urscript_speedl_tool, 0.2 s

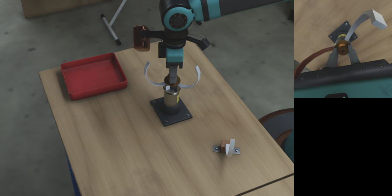R 75 836 951, 0 100 0, -2 0 -100, 31. Camera 988, 0 70 71, 100 0 0

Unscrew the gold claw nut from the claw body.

speedl(in_tool([0.000, -0.001, 0.000, 0.01, 0.01, -1.75]), a=5)
rq_move(254)
